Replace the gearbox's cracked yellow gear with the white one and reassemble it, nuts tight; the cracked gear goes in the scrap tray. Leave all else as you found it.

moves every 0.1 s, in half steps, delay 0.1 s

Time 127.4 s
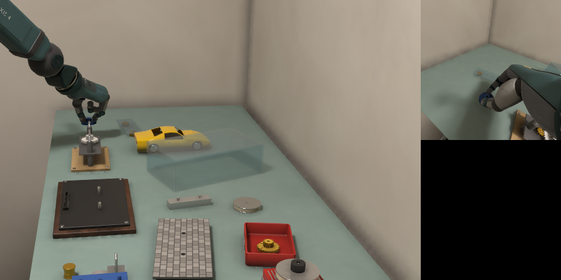C518 R428608619481586547594502535007t515531625i515561626m506544564e371512523

R524452406498514500500
R523470398498516500500
R520484395500518500500
R516498398500518500500
R512508405498516500500
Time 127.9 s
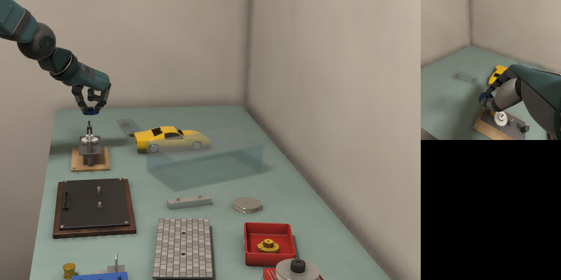C518 R434596595487586549598502522007t515531625i515561626m507545563e363504505

R509518425498512500500
R505524450498508500500
R504524475
R502518489
hold
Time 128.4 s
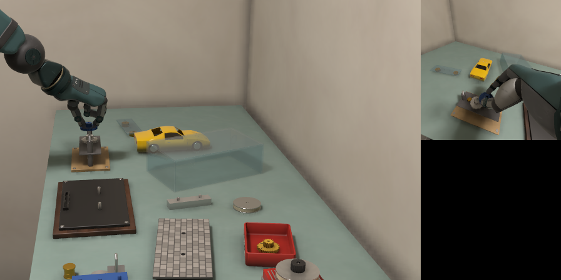C518 R436600578492586550599502512007t515531625i515561626m507545563e359503499

hold
hold
R502502502
R503506504
R500508502
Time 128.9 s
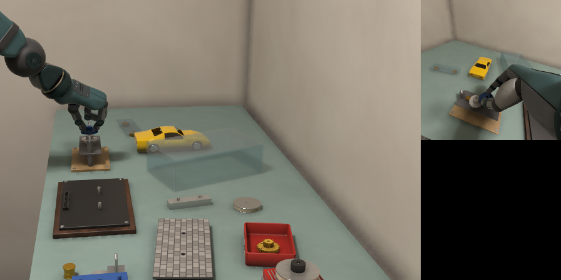C518 R436602578492587549599502512007t515531625i515561626m507545563e360503500

R500510500
hold
hold
hold
R500508498513510502500
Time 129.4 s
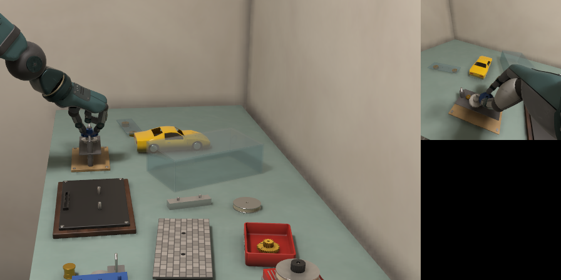C518 R436603578492587549599502512007t515530625i515560625m507545563e361503501

R497516496521518502500
R499518496516512501500
R500518500
R500514500
R500508500
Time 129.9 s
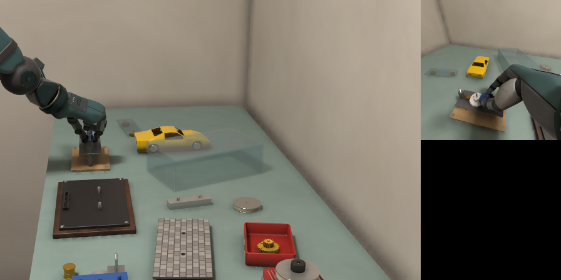C518 R436607578496581559600502504007t514530625i515560625m507545563e362504502

R500504500
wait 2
Rt502506498i501495498m500500501
R500498500t501497500i500505500m500498503
Rt501487500i500515500m500500506
R500496500t500483500i499519500m500499506
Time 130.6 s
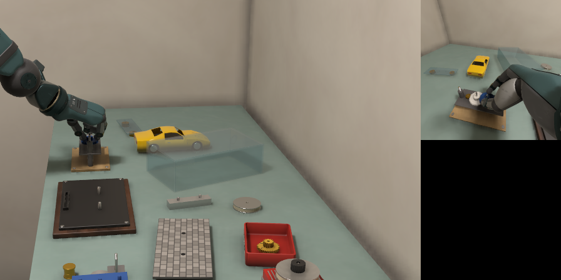C518 R436608578496581558600502504007t515530624i516561625m507544564e363504502

R500492500t500486500m500500505
R500486500i500507500m500500506
R500478500
R503472504
R510468523498496500500
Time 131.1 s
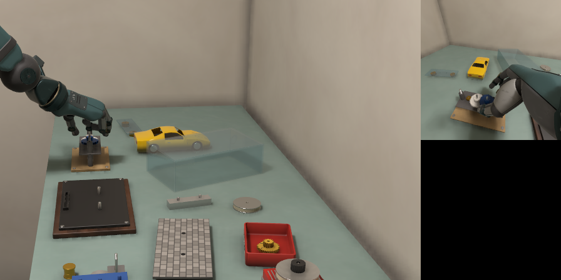C518 R436605578496581559600502504033t515514625i515580625m507544573e361503501

R520466545496492499500
R529478572494488499500
R534490591494486499500
R536500601493484497500
R532508602495484497500
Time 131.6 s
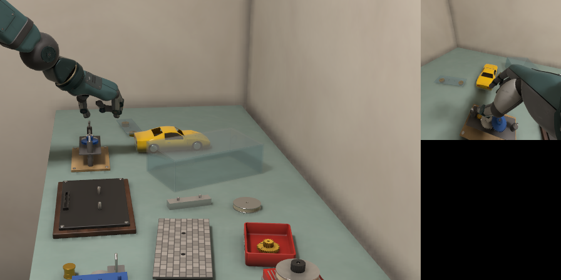C518 R442598592491583555599502512033t515514625i515580625m507544574e366505507

R528516603495486497500
R526522603497486496500
R524528601497486496500
R519536596497488496500
R514544581497488496500
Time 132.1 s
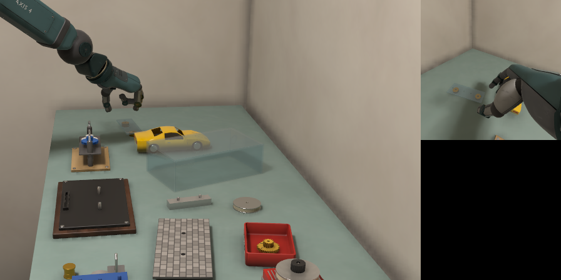C518 R449603619486586548597501526033t515514625i515580625m507544574e379516525

R511548563497490496500
R507544539498494498500
R503536520498496498500
R499520506
hold
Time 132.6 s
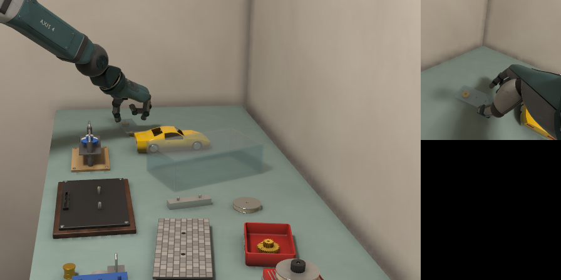C518 R452614634484588544594500533033t515514625i515580625m507544574e386528537

hold
hold
R498514511502498500500
R493526519
R493526517
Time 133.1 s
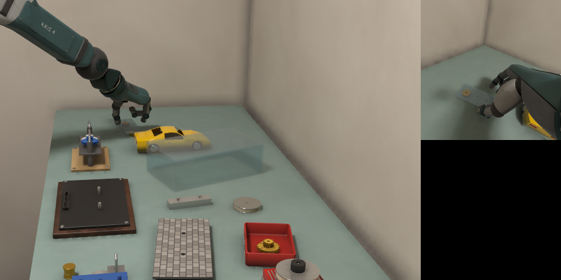C518 R452616634484588545594499534033t515514625i515580625m507544574e386529538

R495514509
R499506504
hold
hold
hold
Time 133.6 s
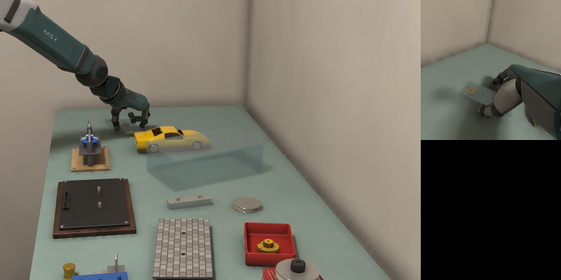C518 R451620637484588545594500535033t515514625i515580625m507544574e387531540

Rt500506500i500495500
hold
Ri500495500
Rt500505500i500495500
Rt500504500i500495500
Rt500501500i500499500
Rt500504499i500495499m500500499
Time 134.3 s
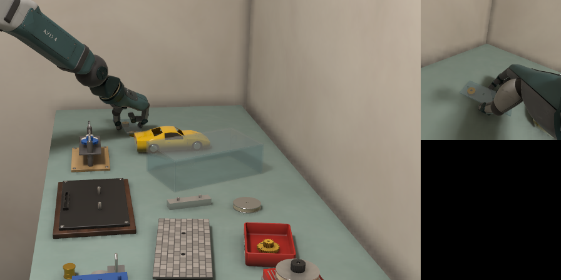C518 R451620637484588545594500535024t515520625i515573625m507544574e387531540

Rt501506499i501494499m500500497
Rt501508499i501492499
Rm500500497
Rt500507499m500500497
Rm500500497
Rm500500497
R500494500
R500486498m500500497
R499470494
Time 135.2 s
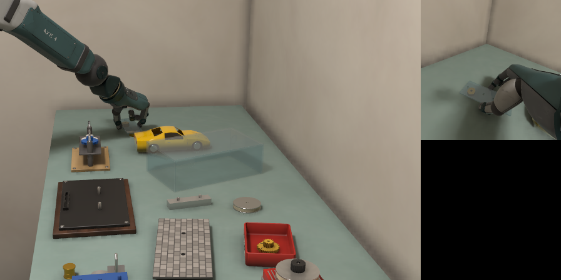C518 R451619637484588545594500535023t515520625i515573626m507544567e387531540

R498454488
R495442470500502500500
R490434443500504500500
R484438420500506500500
R480448408500508500500
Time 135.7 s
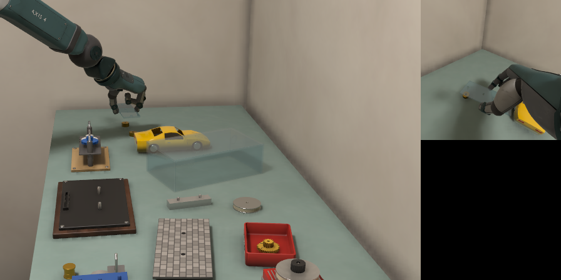C518 R449605628485588546595499532023t515520625i515573626m507544565e382522533

R477462405498508502500
R474472401498508502500
R470480400498508500500
R468486398498508500500
R466496402498508500500
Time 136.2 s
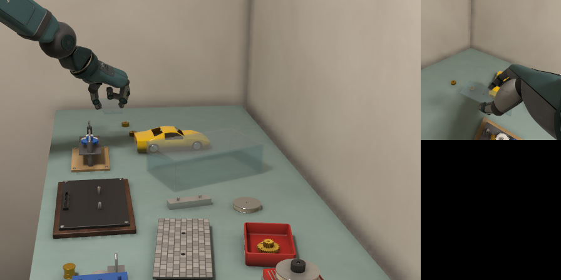C518 R442596602489588547597499525023t515520625i515573626m507544565e371508514

R465506407498508502500
R470514424498508502500
R481524449
R489526472500502500500
R496522489
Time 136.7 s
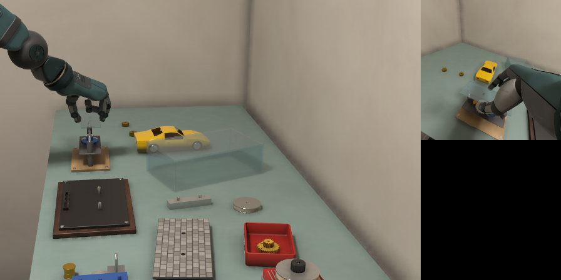C518 R435600583491588547598500519023t515520625i515573626m507544565e360503501

R499512496
hold
hold
hold
R502506500
R502510500
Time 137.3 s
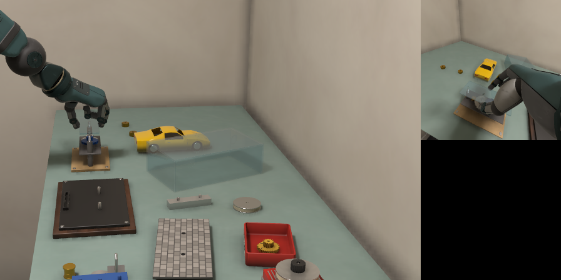C518 R435602582492588547598500518023t515520625i515573626m507544565e361503501

R500508500
R500504500500502500500
R500502500
R498502500500500500500
R498502500
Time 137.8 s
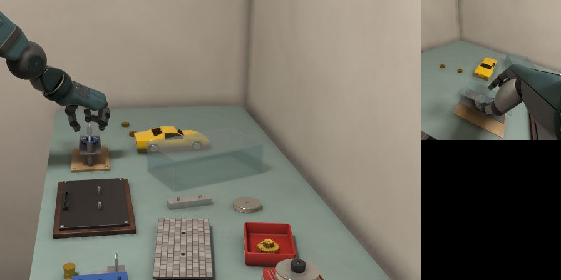C518 R435604582491588547598500518023t515520625i515573626m507544565e362504502

R500502500
hold
hold
hold
R500506500
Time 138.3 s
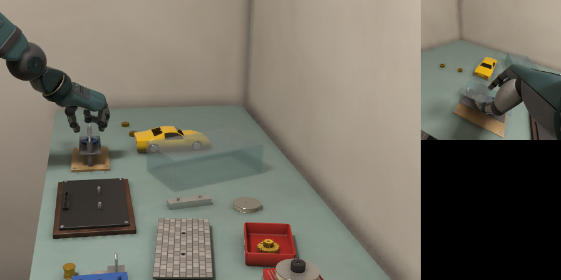C518 R435604582491588547598500518023t515520625i515573626m507544565e362504502

R500512500
R500512500
R500508500
R500504500
hold
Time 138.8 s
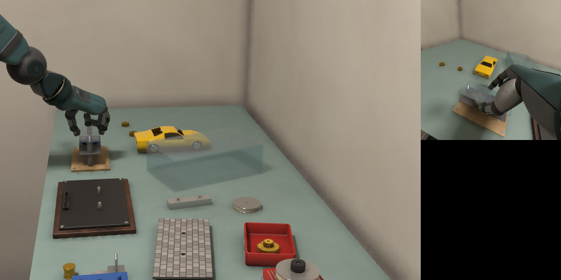C518 R435606582491588547598500518023t515520625i515573626m507544565e363504503

hold
Rt501505499i500495499m500500499
Rt500502500i500498500
Rt500499500i500501500m500500501
Rt500497500i500503500m500500501
Rt500495500i500505500
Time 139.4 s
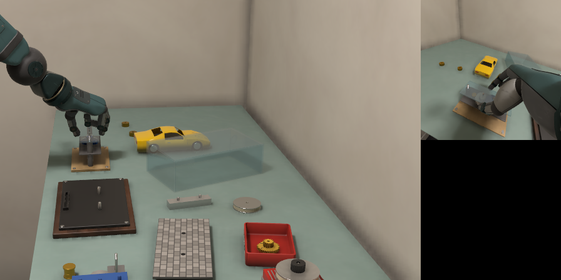C518 R435606582491588547598500518025t515519625i515574626m507544565e363504503

Rt500495500i500506500m500500504
Rt500497500i500503500m500500506
Rt500499500m500500506
R500498500m500500505
R500488500
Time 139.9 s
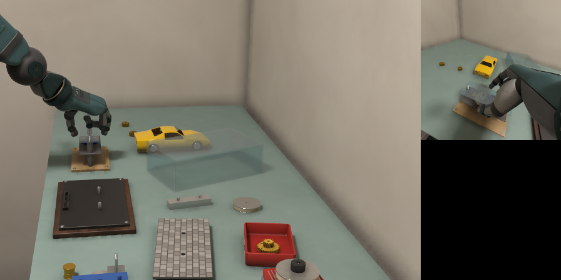C518 R435606582491588547598500518032t515514625i515579626m507544571e363504503

R500478500
R500482500
hold
hold
hold
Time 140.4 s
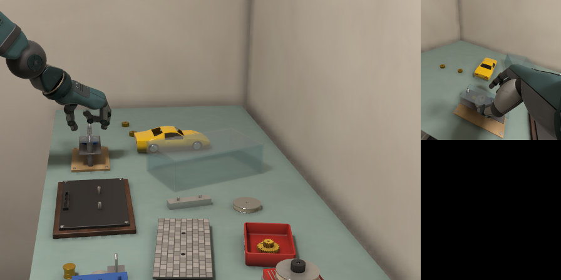C518 R435603582491588547598500518032t515514625i515579626m507544574e361504502

R500492500t500511500i500489500
R500484502t500504499i500496499
R505476519496494499500t500504500i500496500
R515474540489486498500t500504500i500495500
R524482567487482498500t500503500i500496500
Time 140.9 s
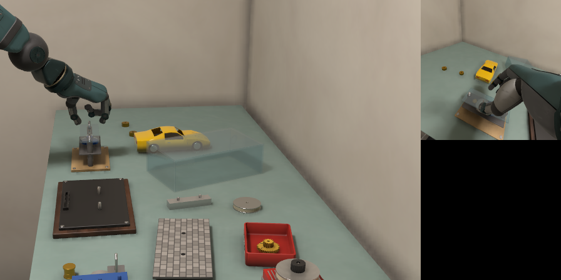C518 R436599585491589545598500521024t515520624i515573625m507544574e361503502

R528492589487478496500t500504500i500495500
R528502599487476496500i500497499
R528508599487476494500t501506499i501493499m500500498
R524512599489476494500t500501500i500498500m499500500
R520518600489478494500t500505499i500495499m500500499
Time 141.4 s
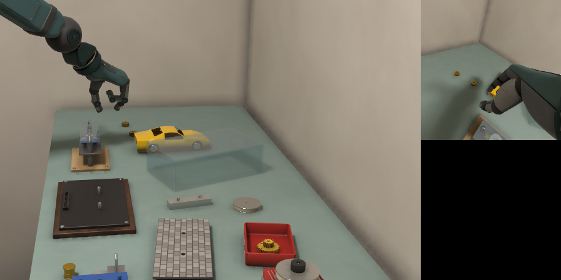C518 R443599608486594530591500541014t515526624i516565625m507544573e372510516

R516522601491478494500t499499500i499503500m500500502
R513524599491478494500t500499500
R511528598491478494500
R509534594493478493500
R506538582493480493500
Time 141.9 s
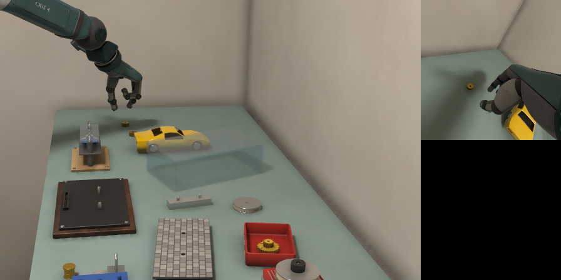C518 R447606633486597517581501559015t515526624i515567625m507544575e383524535

R502540567495482493500
R502536544495486495500
R500530524497490494500
R500516510499494496500
hold
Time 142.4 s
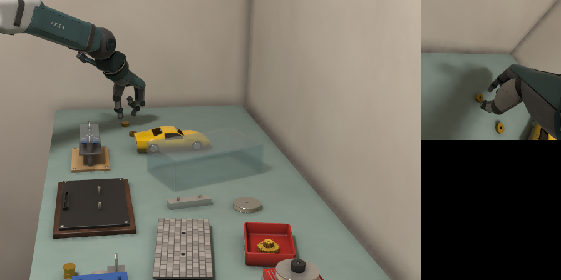C518 R448615646489599510572501570015t515526624i515567625m507544575e388539547

hold
hold
R496518503
R493532505
R493530505500498500500
R494518503
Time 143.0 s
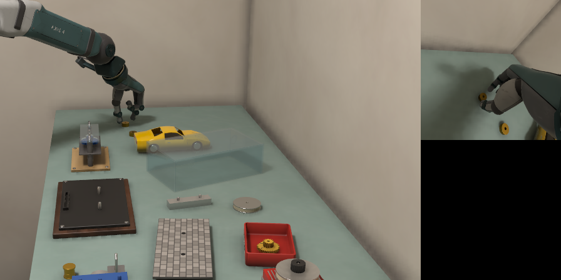C518 R447618647489599510571501570015t515526624i515567625m507544575e388541548

hold
hold
hold
Rt500504500i500497500
hold
Rt500504500i500497500
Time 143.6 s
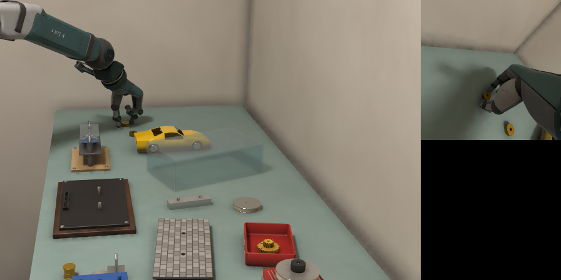C518 R446621647489599510571501571013t515527624i515566625m507544575e388542549

Rt500504500i500497500
Ri500497500
Rt500503500i500497500
Rt500504500i501496500
Rt499500500i500501500
Rt500504499i500497499m500500499
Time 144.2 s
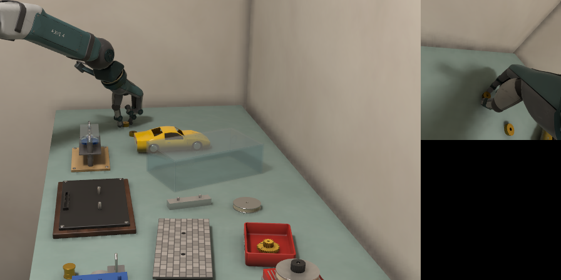C518 R446621647489599510571501570007t515531624i515562625m507544575e388541549

Rt501507498i501493498m500500497
R500502500
Rt500507498m500500497
Rm500500497
Rm500500497
Rm500500497
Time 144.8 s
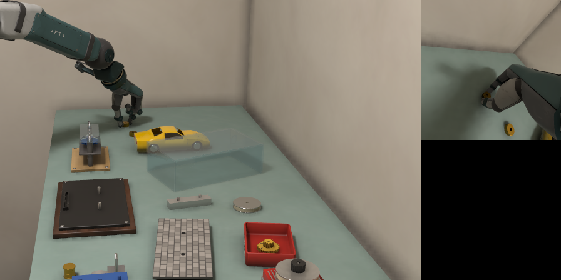C518 R446621647489599510571501571006t515532624i516561625m507544570e388542549

R500496500
R500488500t501507498m500500497
R499476494
R497464480500502500500
R493456459i501493498m500500497
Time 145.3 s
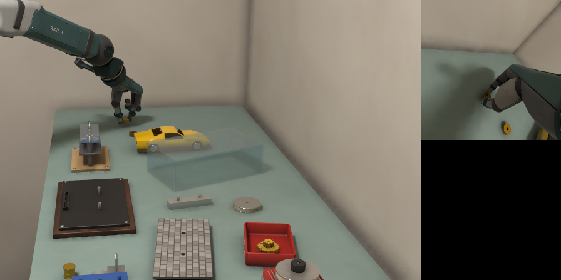C518 R446617646489599510571500570006t516532624i516562625m507544566e387540548

R489452437500504500500
R484456422500506500500
R481460416498506500500m500501498
R481464414498506500500
R478468412498506500500
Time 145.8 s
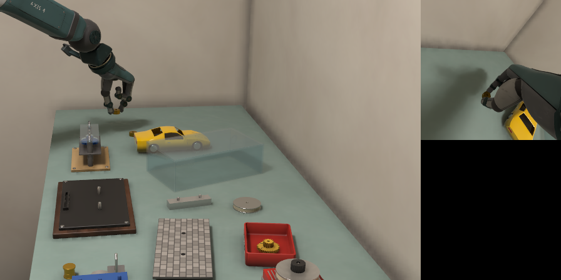C518 R442606628490599511574500567006t516532624i516562625m507545563e381524535

R476470413498506500500
R474474413498506500500
R475478415498506500500
R474484419498506500500
R478492431498506500500
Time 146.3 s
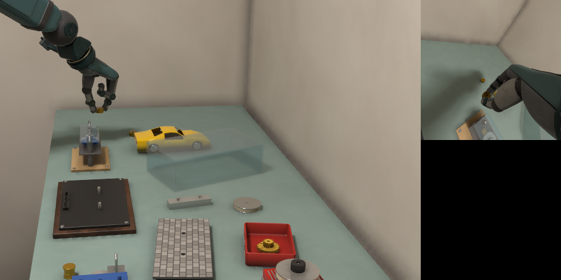C518 R436599605491599512578500563006t516532624i516562625m507545562e371510518

R483502448
R490512469498502500500
R496514487
R500510498
hold
